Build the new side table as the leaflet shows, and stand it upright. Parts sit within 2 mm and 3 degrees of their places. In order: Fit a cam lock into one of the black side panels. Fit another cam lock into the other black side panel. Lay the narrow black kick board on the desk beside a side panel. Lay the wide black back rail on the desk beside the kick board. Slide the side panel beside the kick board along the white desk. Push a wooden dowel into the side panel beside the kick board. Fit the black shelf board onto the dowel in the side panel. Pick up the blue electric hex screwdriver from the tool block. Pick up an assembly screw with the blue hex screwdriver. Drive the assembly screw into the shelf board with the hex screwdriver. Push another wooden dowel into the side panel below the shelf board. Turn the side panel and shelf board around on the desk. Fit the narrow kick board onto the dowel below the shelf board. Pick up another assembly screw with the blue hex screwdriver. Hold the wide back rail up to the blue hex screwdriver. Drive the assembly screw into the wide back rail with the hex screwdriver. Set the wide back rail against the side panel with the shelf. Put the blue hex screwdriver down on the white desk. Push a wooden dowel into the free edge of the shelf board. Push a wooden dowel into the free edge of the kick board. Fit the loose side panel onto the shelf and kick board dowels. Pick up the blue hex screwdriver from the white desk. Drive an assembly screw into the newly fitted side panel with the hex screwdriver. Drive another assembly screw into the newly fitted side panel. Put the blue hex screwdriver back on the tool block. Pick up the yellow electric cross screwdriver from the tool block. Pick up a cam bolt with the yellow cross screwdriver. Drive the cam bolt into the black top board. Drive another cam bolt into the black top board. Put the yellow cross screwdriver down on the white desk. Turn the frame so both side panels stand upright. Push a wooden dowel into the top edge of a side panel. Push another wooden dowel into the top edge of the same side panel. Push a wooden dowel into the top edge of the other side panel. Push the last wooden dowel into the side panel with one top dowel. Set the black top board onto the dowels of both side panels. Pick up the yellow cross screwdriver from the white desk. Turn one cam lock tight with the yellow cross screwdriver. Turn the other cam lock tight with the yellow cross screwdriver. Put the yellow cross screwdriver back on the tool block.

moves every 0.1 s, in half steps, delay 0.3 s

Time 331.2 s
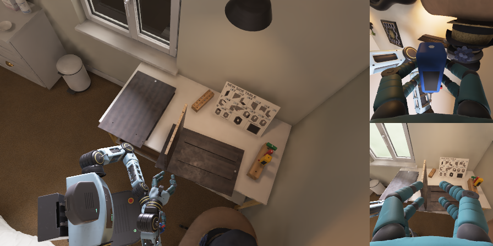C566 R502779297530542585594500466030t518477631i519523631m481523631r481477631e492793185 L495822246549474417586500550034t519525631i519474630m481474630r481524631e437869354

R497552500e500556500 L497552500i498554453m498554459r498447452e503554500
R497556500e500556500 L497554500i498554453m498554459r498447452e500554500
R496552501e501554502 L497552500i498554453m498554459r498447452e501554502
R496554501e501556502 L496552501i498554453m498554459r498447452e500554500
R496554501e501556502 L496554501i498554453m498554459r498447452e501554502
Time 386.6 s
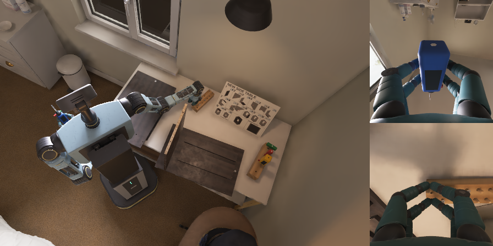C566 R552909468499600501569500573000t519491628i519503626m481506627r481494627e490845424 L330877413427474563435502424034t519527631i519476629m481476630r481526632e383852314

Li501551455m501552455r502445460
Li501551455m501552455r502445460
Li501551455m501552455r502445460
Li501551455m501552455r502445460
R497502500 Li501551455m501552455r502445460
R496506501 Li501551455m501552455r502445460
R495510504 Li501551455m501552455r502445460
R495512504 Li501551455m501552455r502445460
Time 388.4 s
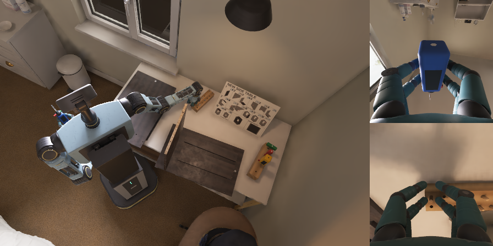C566 R551914470499600501569500573015t519484631i519515631m481515631r481485631e490844425 L330877413427474563435502424034t519527631i519476629m481476630r481526632e383852314

R499498498 Li501551455m501552455r502445461
Li501551455m501552455r502445461
Li501551455m501552455r502445461
Li501551455m501552455r502445461
Rm500501500 Li501551455m501552455r502445461
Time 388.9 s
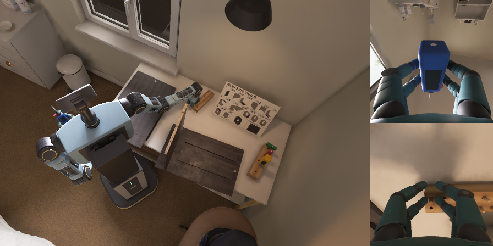C566 R550915470500600501569499573015t519484631i519515631m481515631r481485631e490844425 L330877413427474563435502424034t519527631i519476629m481476630r481526632e383852314

Li501551455m501552455r502445461
Rt500505500i500495500m500495500r500505500 Li501551455m501552455r502445461
R500498497m500495500 Li501551455m501552455r502445461
Rt500505500i500495500m500495500r500505500 Li501551455m501552455r502445461
Rt500505500i500495500m500495500r500505500 Li501551455m501552455r502445461
Rt500505500i500495500m500497500r500502500 Li501551455m501552455r502445461
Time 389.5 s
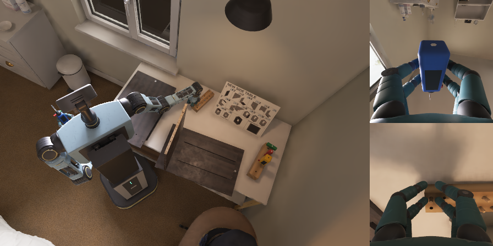C566 R550915470499600501569500573010t519487631i519513631m481513631r481487631e490844425 L330877413427474563435502424034t519527631i519476629m481476630r481526632e383852314

Rt500505500i500495500m500500499r500499500 Li501551455m501552455r502445461
Rt500501499i500498499m500496498r500504498 Li501551455m501552455r502445461
Rt500504497i500493496m500489496r500510496 Li501551455m501552455r502445461
R499498498t500503498i500494497m500491497r500509497 Li501551455m501552455r502445461
R499492498t500502499i500497498m500494498r500506498 Li501551455m501552455r502445461
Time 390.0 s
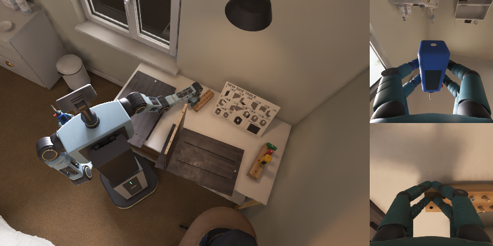C566 R551915470499600501569500573000t519494631i519507631m481511631r481489631e490844425 L330877413427474563435502424034t519527631i519476629m481476630r481526632e383852314

R499488498 Li501551455m501552455r502445461
R499480498 Li501551455m501552455r502445461
R499476498i500497499 Li501551455m501552455r502445461
R499468498 Li501551455m501552455r502445461
R497466497 Li501551455m501552455r502445461
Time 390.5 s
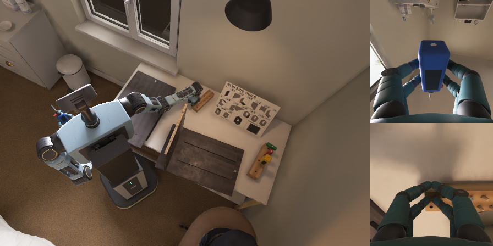C566 R551914470499600501569500573000t519494630i519507630m481510631r481490631e490844425 L330877413427474563435502424034t519527631i519476629m481476630r481526632e383852314

R500464497 Li501551455m502552455r502445461
R500466497 Li501551455m502552455r502445461
R500474497 Li501551455m502552455r502445461
Li501551455m502552455r502445461
R499494498 Li501551454m502552454r502445461
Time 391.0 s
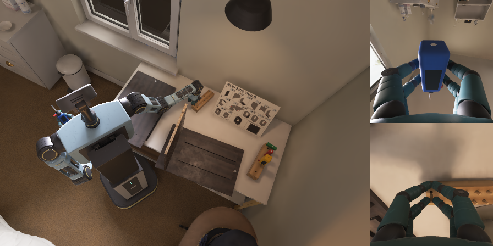C566 R550907470499600501569499573000t519494630i519507630m481510631r481490631e489845425 L330877413427474563435502424034t519527631i519476629m481476630r481526632e383852314

Li501551454m502552454r502445461
Li502551454m502552454r502445461
Li502551455m502552455r502445461
R486492496498502501500 Li502551455m502552455r502445461
R466482494496508498500 Li502551454m502552454r502445461
R444486477495514497500 Li502551454m502552454r502445461
R426504452492518494500 Li502551454m502552454r502445461
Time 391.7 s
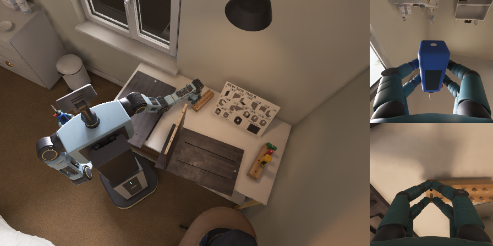C566 R551905470499600501569500573000t519494630i519507630m481510631r481490631e489845425 L330877413427474563435502424034t519527631i519476629m481476630r481526632e383852314

R420526423492520494500 Li502551454m502552454r502445461
R422542401492518494500 Li502551454m502552454r502445461
R428542386492516496500 Li502551454m502552454r502445461
R430534379492514496500 Li502551454m502552454r502445461
R430520379493514498500 Li502551454m502552454r502445461
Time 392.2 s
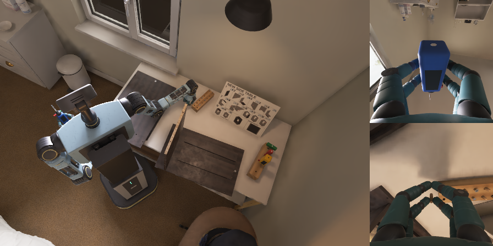C566 R540905464502600498575500566000t519494630i519507630m481510631r481490631e478852419 L330877413427474563435502424034t519527631i519476629m481476630r481526632e383852314

R431506383495512497500 Li502551454m502552454r502445461
R441500398495508497500 Li502551454m502552454r502445461
R455502418496506498500 Li502551454m502552454r502445461
R474516441 Li502551454m502552454r502445461
R492532460 Li502551454m502552454r502445461
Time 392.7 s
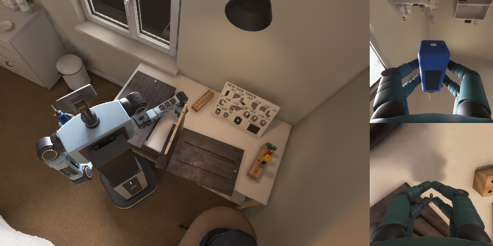C566 R526911441505600494581500558000t519494630i519507630m481510631r481490631e459858403 L330877413427474563435502424034t519527631i519476629m481476630r481526632e383852314

R504534476 Li502551454m502552454r502445461
Li502551454m502552454r502445461
Li502551454m502552454r502445461
Li502551454m502552454r502445461
R499500498 Li502551454m502552454r502445461
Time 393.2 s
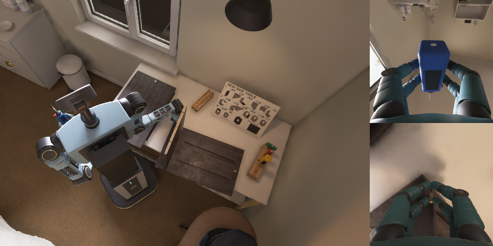C566 R521914429506600492583500556000t519494630i519507630m481510631r481490631e452858394 L330877413427474563435502424034t519527631i519476629m481476630r481526632e383852314

Li502551454m502552454r502445461
Li502551454m502552454r502445461
Li502551454m502552454r502445461
Li502551454m502552454r502445461
Li502551454m502552454r502445461
Li502551454m502552454r502445461
R499500498 Li502551454m502552454r502445461
R497504497 Li502551454m502552454r502445461
R496510498 Li502551454m502552454r502445461
R496512498 Li502551454m502552454r502445461
R497512500 Li502551454m502552454r502445461
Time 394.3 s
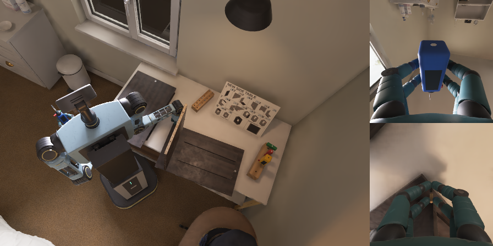C566 R521916428505600492583500556000t519494630i519507630m481510631r481490631e452858394 L330877413427474563435502424034t519527631i519476629m481476630r481526632e383852314

R499508498 Li502551454m502552454r502445461
R499508498 Li502551454m502552454r502445461
Li502551454m502552454r502445461
R499506498 Li502551454m502552454r502445461
R500504497 Li502551454m502552454r502445461
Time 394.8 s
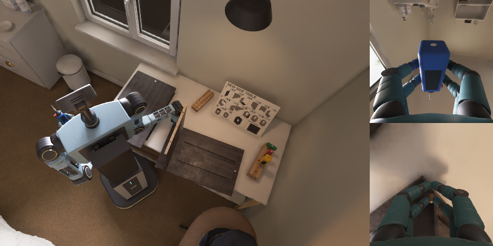C566 R521918428505600492583500556000t519494630i519507630m481510631r481490631e452858394 L330877413427474563435502424034t519527631i519476629m481476630r481526632e383852314

R502506499 Li502551454m502552454r502445461
Li502551454m502552454r502445461
R502506499 Li502551454m502552454r502445461
Li502551454m502552454r502445461
R503506497 Li502551454m502552454r502445461
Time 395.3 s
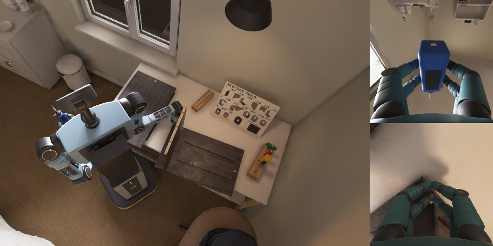C566 R521919428505599492583500556000t519494630i519507630m481510631r481490631e452858394 L330877413427474563435502424034t519527631i519476629m481476630r481526632e383852314

Li502551454m502552454r502445461
R500504497 Li502551454m502552454r502445461
R500502497 Li502551454m502552454r502445461
Li502551454m502552454r502445461
Li502551454m502552454r502445461
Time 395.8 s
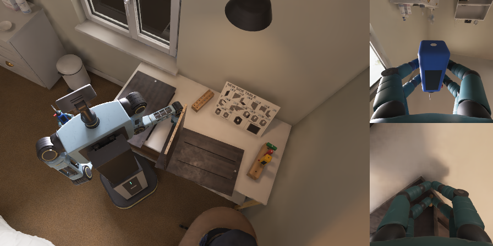C566 R521920428505600492583500556000t519494630i519507630m481507630r481493630e452858394 L330877413427474563435502424034t519527631i519476629m481476630r481526632e383852314

Li502551454m502552454r502445461
Li502551454m502552454r502445461
Li502551454m502552454r502445461
Li502551454m502552454r502445461
R499496498 Li502551454m502552454r502445462
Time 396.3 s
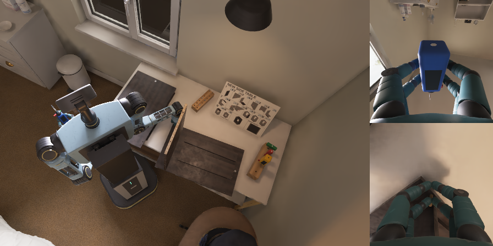C566 R521921428505600492583500556000t519494630i519507630m481507630r481493630e452858394 L330877413427474563435502424034t519527631i519476629m481476630r481526632e383852314

R499494498 Li502551454m502552454r502445462
R499494498 Li502551454m502552454r502444461
Re496500508 Li502551454m502552454r502444461
Li502551454m502552454r502444461
R500498500 Li502551454m502552454r502444461
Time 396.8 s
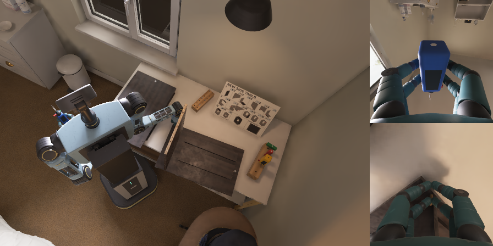C566 R521920428506600492583500556000t519494630i519507630m481507630r481493630e452858394 L330877413427474563435502424034t519527631i519476629m481476629r481526632e383852314

Li502551454m502552454r502444461
Li502551454m502552454r502444461
Li502551454m502552454r502444461
Rt500498500i500500499m500501500r500499500 Li502551454m502552454r502444461
Rt500493501i500506501m500506501r500494501 Li502551454m502552454r502444461
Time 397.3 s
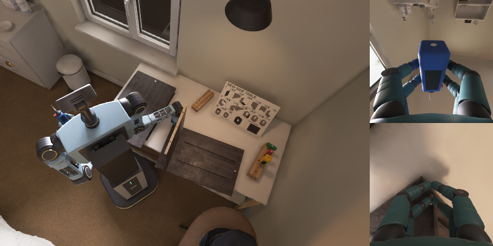C566 R521920428505600492583500556000t519494630i519507630m481507630r481493630e452858395 L330877413427474563435502424034t519527631i519476629m481476629r481526632e383852314

Rt500491501i500508501m500508501r500492501 Li502551454m502552454r502444461
Rm500507501 Li502551454m502552454r502444461
Rt500497500r500496500 Li502551454m502552454r502444461
Ri500502500 Li502551454m502552454r502444461
Li502551454m502552454r502444461
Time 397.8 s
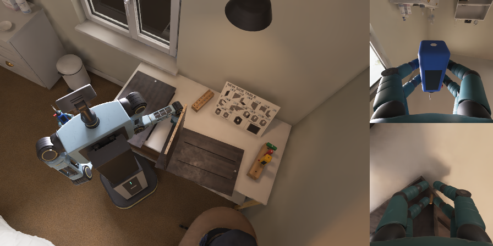C566 R521920428505600492583500556010t519486631i519512631m481512631r481487631e452858395 L330877413427474563435502424034t519527631i519476629m481476629r481526632e383852314

Li502551454m502552454r502444461
R500498497 Li502551454m502552454r502444461
R502498496 Li502551454m502552454r502444461
R502498493 Li502551454m502552454r502444461
R502500493 Li502551454m502552454r502444461
Li502551454m502552454r502444461
Li502551454m502552454r502444461
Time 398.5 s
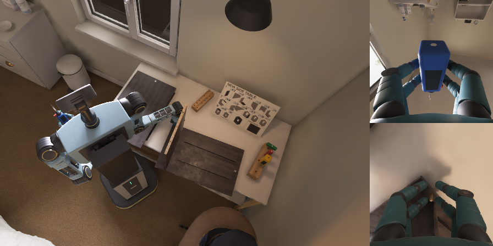C566 R521920428505600492583500556014t519485631i519515631m481515631r481485631e452858395 L330877413427474563435502424034t519527631i519476629m481476629r481526632e383852314

Li502551453m502552453r502444461
Li502551453m502552453r502444461
Li502551454m502552454r502444461
Li502551454m502551454r502444461
Li502551454m502551454r502444461
Li502551454m502552454r502444461
Li502551454m502551454r502444461
Li502551454m502551454r502444461
Li502551454m502551454r502444461
R500502500 Li502551454m502551454r502444461
R501506502 Li502551454m502551454r502444461
R500508503 Li502551454m502551454r502444461
R498508501 Li502551454m502551454r502444461
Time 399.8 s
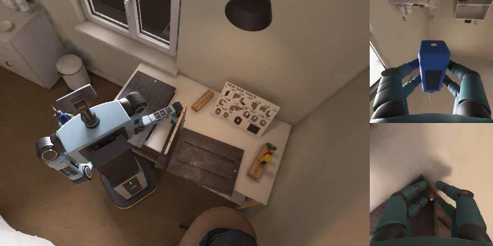C566 R521920427505600492583500556014t519485631i519515631m481515631r481485631e452858395 L330877413427474563435502424034t519527631i519477629m481476629r481527632e383852314

Li502551454m502551454r502444461
Li502551454m502551454r502444461
Li502551454m502551454r502444461
Li502551454m502551454r502444461
Li502551454m502551454r503444461
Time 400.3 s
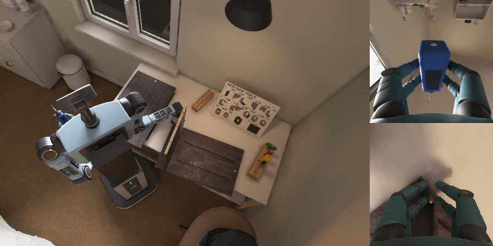C566 R521921428505600492583500556014t519485631i519515631m481515631r481485631e452858395 L330877413427474563435502424034t519527631i519477629m481476629r481527632e383852314

Li502551454m502551454r503444461
Li502551454m502551454r503444461
Li502551453m502551454r503444461
Rt500505500i500495500m500494500r500505500 Li502551453m502551454r503444461
Li502551453m502551454r503444461
Rt500505500i500495500m500494500 Li502551453m502551454r503444461
Rt500505500i500494500m500494500r500505500 Li502551453m502551454r503444461
Rt500505500i500495500m500499500r500499500 Li502551453m502551454r503444461
Rt500505500i500495500r500499500 Li502551453m502551454r503444461
Rt500502499i500496498m500493497r500506498 Li502551453m502551454r503444461
Rt500505497i500491495m500487494r500513495 Li502551453m502551454r503444461
